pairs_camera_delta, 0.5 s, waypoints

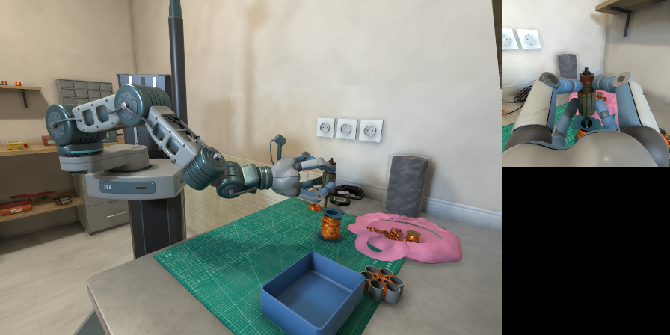R 200 19 655, 97 -4 23, 16 85 -50, 37, tips 0 -22 154, 26 0 156, 0 33 156, -31 0 156. Camera 356, 2 -97 -23

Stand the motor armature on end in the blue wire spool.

position x=+15 y=+26 z=+12 rotation rx=-0.3 ry=+0.2 rz=-1.0 grip=-15 thumb thumb_x=+0 thumb_y=+20 thumb_z=-10 index index_x=-43 index_y=+2 index_z=-31 middle middle_x=+2 middle_y=-43 middle_z=-26 ring ring_x=+42 ring_y=+3 ring_z=-27
